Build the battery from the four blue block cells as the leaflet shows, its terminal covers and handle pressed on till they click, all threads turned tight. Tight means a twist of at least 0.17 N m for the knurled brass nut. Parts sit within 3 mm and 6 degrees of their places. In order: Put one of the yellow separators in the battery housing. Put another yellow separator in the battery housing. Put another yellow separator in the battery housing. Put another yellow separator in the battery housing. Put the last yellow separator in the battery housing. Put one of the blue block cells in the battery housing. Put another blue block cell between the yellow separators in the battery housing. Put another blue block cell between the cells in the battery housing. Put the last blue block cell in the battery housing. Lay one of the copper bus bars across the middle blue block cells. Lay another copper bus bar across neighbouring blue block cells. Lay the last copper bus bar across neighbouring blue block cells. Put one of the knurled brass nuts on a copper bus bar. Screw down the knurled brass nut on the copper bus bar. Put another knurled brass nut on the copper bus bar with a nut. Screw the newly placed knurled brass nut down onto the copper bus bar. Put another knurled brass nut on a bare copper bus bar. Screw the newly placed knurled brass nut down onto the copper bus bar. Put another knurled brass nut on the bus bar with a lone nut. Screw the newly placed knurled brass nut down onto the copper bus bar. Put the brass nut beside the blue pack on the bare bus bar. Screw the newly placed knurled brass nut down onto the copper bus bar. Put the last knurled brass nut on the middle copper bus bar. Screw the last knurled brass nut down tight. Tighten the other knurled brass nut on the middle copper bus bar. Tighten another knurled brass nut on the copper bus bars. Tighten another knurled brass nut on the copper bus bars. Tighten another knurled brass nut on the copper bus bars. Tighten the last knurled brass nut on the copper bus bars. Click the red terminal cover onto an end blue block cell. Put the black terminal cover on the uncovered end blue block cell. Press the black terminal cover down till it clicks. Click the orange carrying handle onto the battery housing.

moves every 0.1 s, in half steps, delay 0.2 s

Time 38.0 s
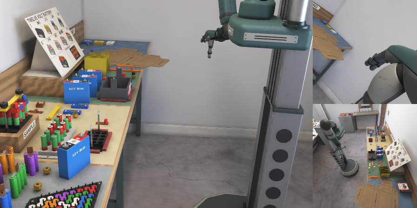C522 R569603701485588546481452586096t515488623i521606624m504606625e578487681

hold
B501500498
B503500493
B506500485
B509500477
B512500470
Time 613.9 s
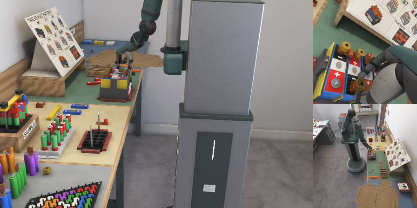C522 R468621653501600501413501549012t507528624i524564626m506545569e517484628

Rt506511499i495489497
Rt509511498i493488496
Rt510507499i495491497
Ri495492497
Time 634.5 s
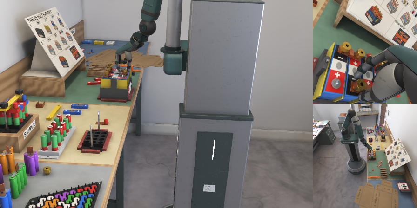C522 R467621653501600501413501549003t501533624i530559626m506544572e517484628

Rt510507500i495492498
Rt510507499i495492497
Rt510507498i494492496
Rt511508497i494492496
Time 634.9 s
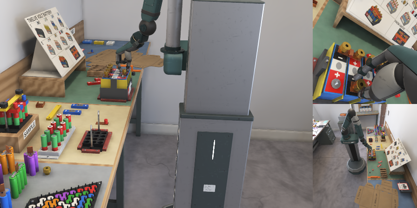C522 R467621653501600501413500549000t504535625i527556626m506544572e517484628

Rt512508497i494492496
Rt512510497i495491496
Rt511511497i495490497
Rt510512496
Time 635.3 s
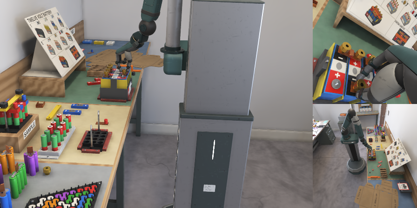C522 R467621653501600501413500549005t509532624i521560626m506544572e517484628

hold
Rt503498500i499501500
Rt501495500i499504500
Rt499495500i500504499
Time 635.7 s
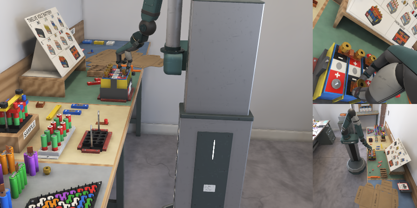C522 R467621653501600501413500549007t516531624i515562626m506544572e517484628

Rt494498500i505502500
Rt489502500i511499500
Rt486506500i513495500
Rt490507500i510493500
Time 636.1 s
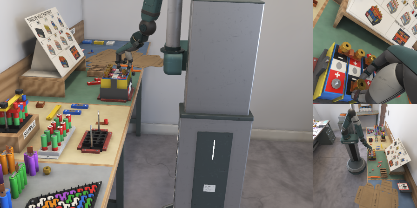C522 R467621653501600501413501549013t513527625i518566626m506544572e517484628

Rt498508500i503492499
Rt505511499i496489498
Rt509512498i493488496
Rt510507499i495492497
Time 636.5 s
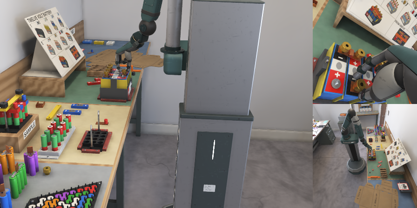C522 R467621653501600501413501549001t503535625i529557626m506544572e517484628

Ri495492497
Rt510507499i495492497
Rt511508498i495492497
Rt511509497i494492496
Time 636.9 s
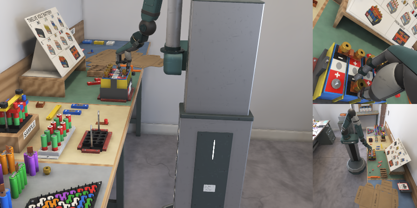C522 R467621653501600501413500549001t505535625i526557626m506544572e517484628

Rt512509497
Rt511510496i495490496
Rt510512496i496489496
hold
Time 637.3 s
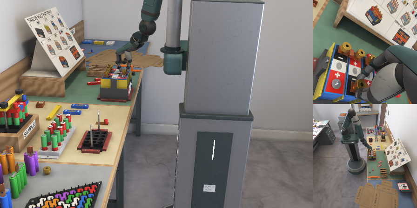C522 R467621653501600501413500549006t510532625i520561626m506544572e517484628

Rt504500500i498501500
Rt502497500i499503500
Rt501496500i499504500
Rt497497500i503503500
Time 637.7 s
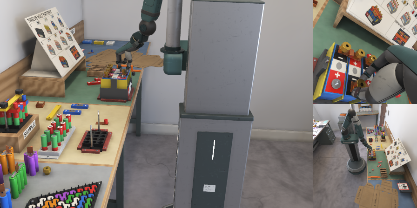C522 R467621653501600501413500549008t516530625i515563626m506544572e517484628

Rt490500500i509500500
Rt486504500i513496500
Rt487507500i512493500
Rt494508499i505493499
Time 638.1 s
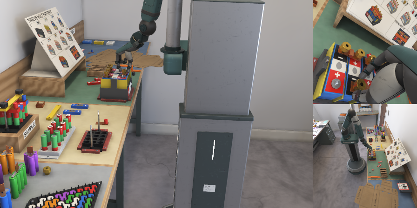C522 R467621653501600501413501549012t510527625i521565626m506544572e517484628

Rt503510499i498491498
Rt509511498i494488497
Rt511507500i495491498
Rt510507499
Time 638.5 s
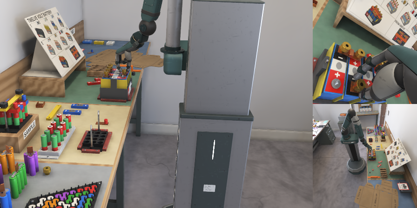C522 R467621653501600501413501549000t503536624i528557625m506544572e517484628

Rt510507499i495492497
Rt510508498
Rt511508497i494492496
Rt512509497i494491496
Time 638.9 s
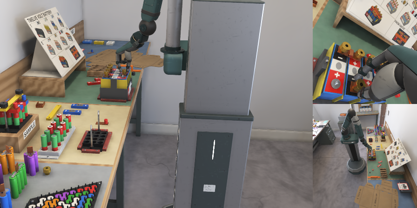C522 R467621653501600501413500549001t505535625i526557626m506544572e517484628

Rt512510497i494491496
Rt511511496i496489496
Ri497489496
Rt504500500i497500500
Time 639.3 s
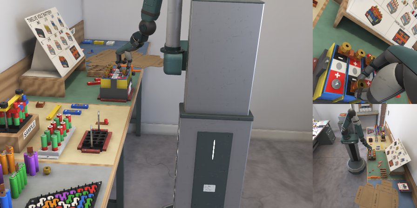C522 R467621653501600501413500549006t511531625i519561626m506544572e517484628

Rt503498500i499502500
Rt502496500i499504500
Rt499496499i501503499
Rt493498500i506501500
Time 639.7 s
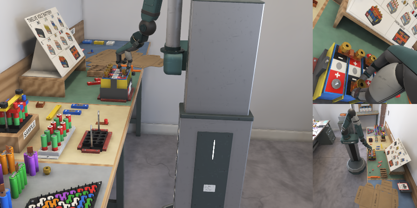C522 R467621653501600501413500549010t516529625i515564626m506544572e517484628

Rt488503500i512498500
Rt486506500i513494500
Rt491508500i509493500
Rt499509500i501492499
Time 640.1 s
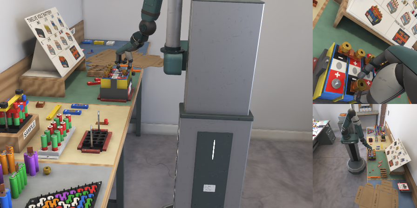C522 R467621653501600501413501549011t507528625i524564626m506544572e517484628

Rt507511499i495489497
Rt509511498i493488496
Rt510507499i495492497
Ri495492497
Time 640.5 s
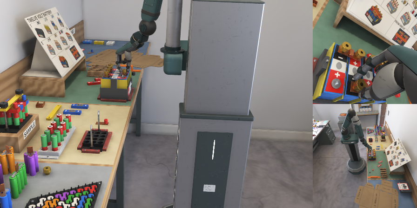C522 R467621653501600501413501549000t504536625i528556626m506544572e517484628

Rt510507498i495492497
Rt511508498i495492497
Rt512508497i495492496
Ri495491496
Rt511511496i495490496
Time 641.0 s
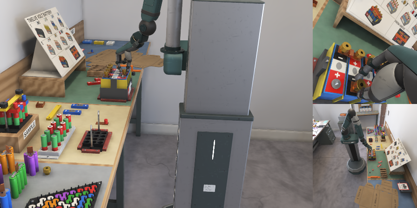C522 R467621653501600501413500549002t506534625i524558626m506544572e517484628

Rt510512496i496489496
hold
Rt504499500i498501500
Rt502496500i498504500
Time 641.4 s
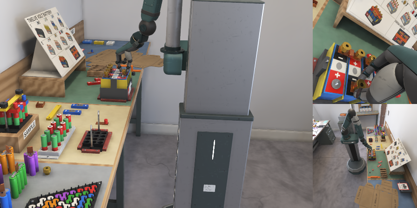C522 R467621653501600501413500549007t513531624i517561626m506544572e517484628

Rt501496500i499504500
Rt496497500i504502500
Rt489501500i510499500
Rt485505500i513495500
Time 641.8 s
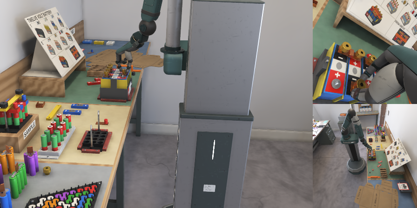C522 R467621653501600501413501549011t517528624i515565626m506544572e517484628

Rt488507500i511494500
Rt496508499i504493499
Rt504510499i497490498
Rt509512499i493488497
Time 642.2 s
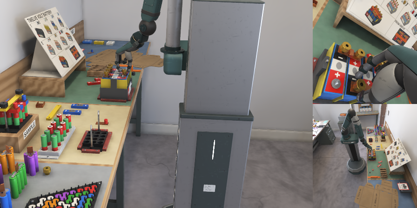C522 R467621653501600501413501549009t504530625i527562626m506544572e517484628

Rt511507500i495491498
Rt510507499
Rt510507498i496492496
Rt510507498i494492496
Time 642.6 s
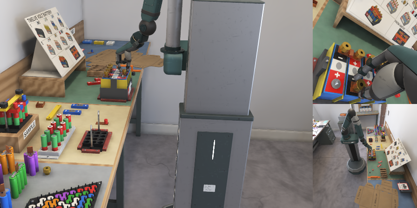C522 R467621653501600501413500549000t504536625i527557626m506544572e517484628

Rt511508497i494492496
Rt512509497i494491496
Rt512510497i495490496
Ri496489496
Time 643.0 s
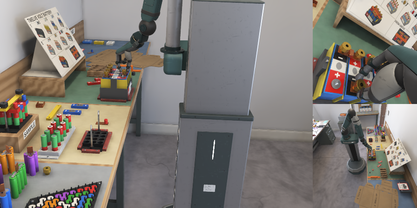C522 R467621653501600501413500549003t506533624i523559626m506544572e517484628

Rt509512496
Rt505500500i498500500
Rt503497500i498503500
Rt502496500i499504500
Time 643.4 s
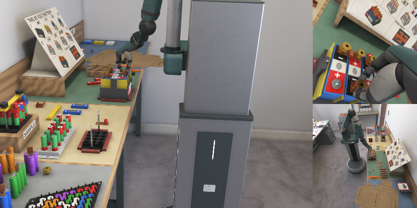C522 R467621653501600501413500549007t514531625i517561626m506544572e517484628

Rt498497499i502503499
Rt492499500i508501500
Rt486503500i512497500
Rt486506500i512494500
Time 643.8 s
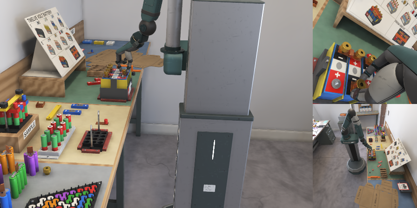C522 R467621653501600501413501549012t517527625i516565626m506544572e517484628

Rt493508500i507493500
Rt501510500i499491499
Rt508512498i495488497
Rt509511498i494488496
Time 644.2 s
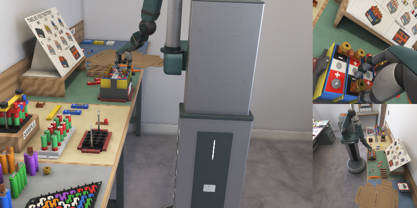C522 R467621653501600501413501549005t501532625i530560626m506544572e517484628

Rt510507499i495492497
hold
Rt510507498i494492497
Rt511507497i494492496
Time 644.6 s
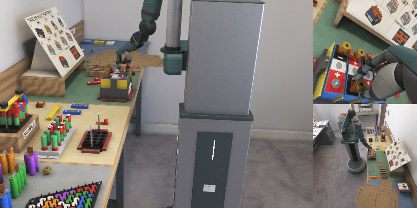C522 R467621653501600501413501549000t504536625i527556626m506544572e517484628

Rt512508497i494492496
Rt512510497i495491496
Rt511511497i496490497
Ri497489496
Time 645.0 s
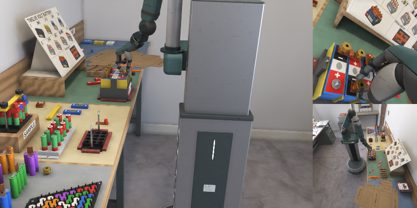C522 R467621653501600501413500549004t508532624i522560626m506544572e517484628

Rt508513496
Rt503498500i498501500
Rt502495500i499504500
Rt500495500i500504500
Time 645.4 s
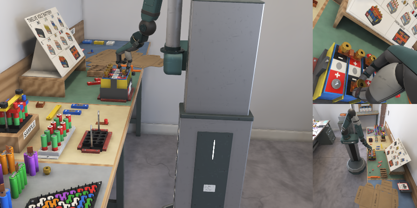C522 R467621653501600501413500549007t515531625i516562626m506544572e517484628

Rt494498500i505502500
Rt488502500i511499500
Rt485506500i513495500
Rt490508499i510493499
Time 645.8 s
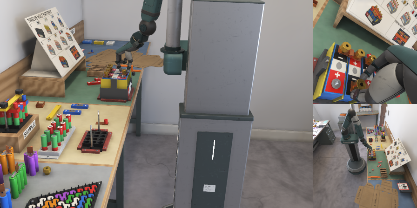C522 R467621653501600501413501549013t516527625i516565626m506544572e517484628

Rt498509499i502492499
Rt506510499i496489498
Rt509511499i493488497
Rt510507499i495492497
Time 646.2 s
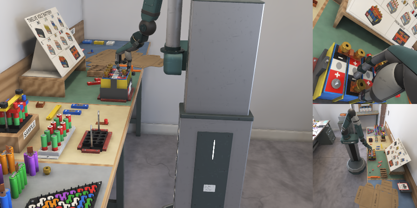C522 R467621653501600501413501549002t502534624i530559626m506544572e517484628

Rt510507499
Rt510507498i495492497
Rt511508498
Rt511508497i494492496
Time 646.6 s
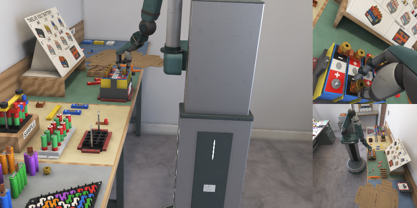C522 R467621653501600501413500549000t505535625i527557626m506544572e517484628

Rt512509497i495491496
Rt512510497i495490496
Ri496489496
Rt509512496
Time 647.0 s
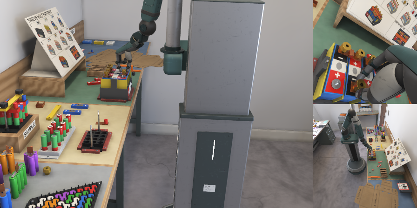C522 R467621653501600501413500549005t510532624i521560626m506544572e517484628

Rt504499500i497501500
Rt503496500i498504500
Rt502496500i499505500
Rt497497500i503503500
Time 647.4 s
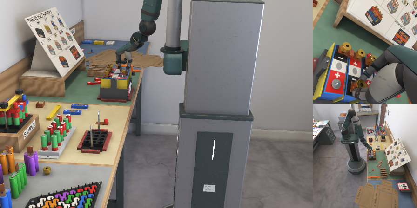C522 R467621653501600501413500549008t515530625i515562626m506544572e517484628

Rt491500500i509500500
Rt486504500i513496500
Rt487507500i512494500
Rt494508499i505493499
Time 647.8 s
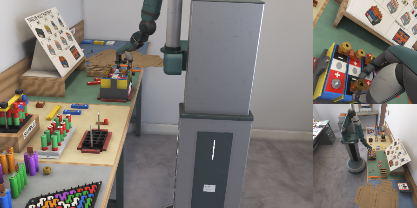C522 R467621653501600501413501549012t510527625i521565626m506544572e517484628

Rt503510499i498490498
Rt509512498i494488497
Rt511507500
hold
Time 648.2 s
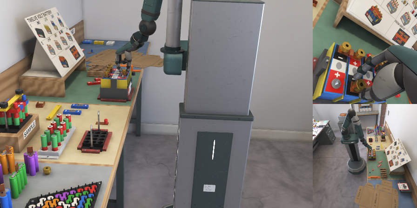C522 R467621653501600501413501549000t503536624i528556625m506544572e517484628

Rt510507499i495492497
Rt510507498i494493497
Rt511507497
Rt512508497i494492496
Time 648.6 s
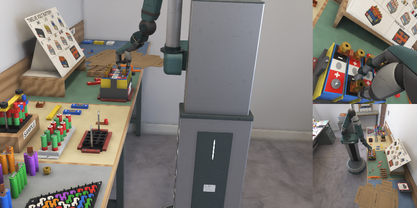C522 R467621653501600501413500549000t505535625i526557626m506544572e517484628

Rt513509497i495491496
Ri495490496
Rt512511497
Rt508511497i499489497
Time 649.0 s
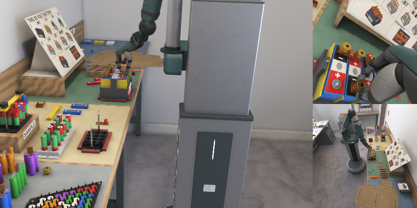C522 R467621652501600501413500549005t508532624i519560626m506544572e517484628

Rt507507498i500494498
Rt507499499i499502499
Rt507495500i499505500
hold
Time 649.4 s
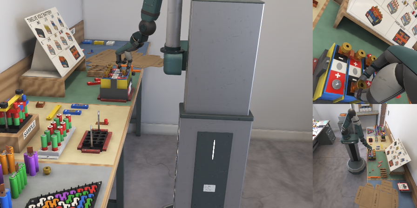C522 R467621652501600501413500549007t511531624i516561626m506544572e517484628

Rt501497500
Rt499499500
Ri501501500
Rt500501500i500501500
Rt499500500m500500502
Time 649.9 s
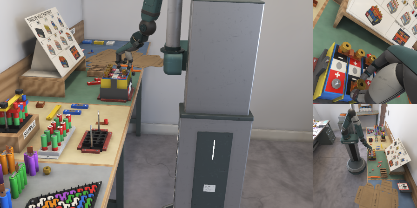C522 R467621653501600501413501549014t516526624i516566626m506544572e517484628

Ri499501499
hold
R500488500t499498500i500503499m500500501
R499470499500498500500i500502500
R484462485506488500500
R462470467510474498500
R439482448514462497500
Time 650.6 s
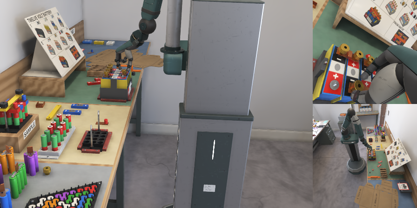C522 R467618653501600501413500549016t515525624i515568625m506544574e519482627

R425492433518454498500
R424498421520450499500
R426500415520448499500
R430502408521448501500
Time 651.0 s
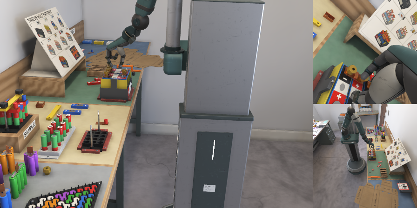C522 R458614646501600509404499530016t515525624i515568625m506544574e518481620

R433504402521448501500
R437514398520450502500
R442528394520452505500
R451544403519456504500
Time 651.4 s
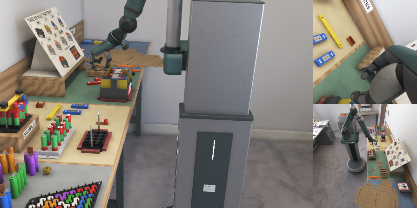C522 R441614627495596526401498487016t515525624i515568625m506544574e511484612

R463554419516464504500
R477554437510474504500
R486544451506482503500
R492528471503490503500
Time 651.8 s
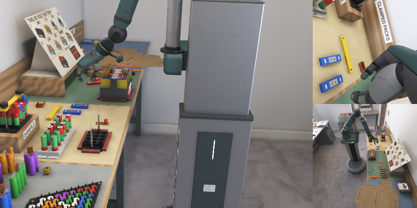C522 R431621609483592535410500457016t515525624i515568625m506544574e501492604

R497512486501496501500
hold
hold
hold
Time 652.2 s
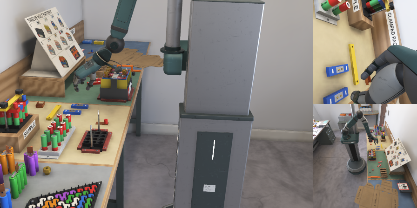C522 R428628602479591537414500450016t515525624i515568625m506544574e496497601

B497500500
B491500500
B481500500
B471500499
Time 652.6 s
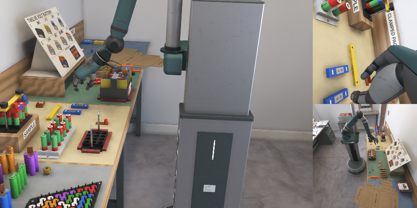C522 R428628601479591536414500450016t515525624i515568625m506544574e496497601

B462500499
B454500499
B447500499
B440500498
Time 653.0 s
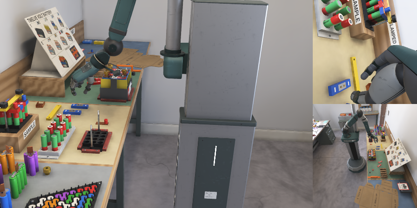C522 R428628588479591536414500450016t515525624i515568625m506544574e496497590

B435500498
B431500498
B430500498
B429500498
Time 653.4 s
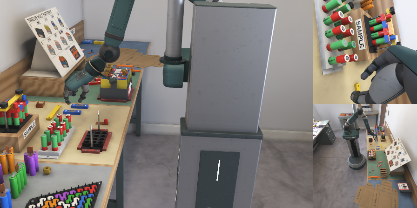C522 R427628563479591536413500450016t515525624i515568625m506544574e495497566

B429500498
B431500498
B433500498
B438500498
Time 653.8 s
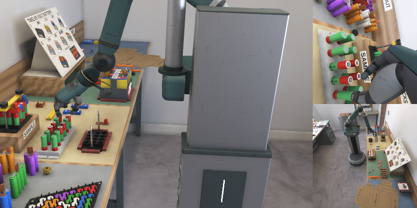C522 R425628534479591537413500450016t515525624i515568625m506544574e494497536

B444500498
B451500499
B459500499
B468500499
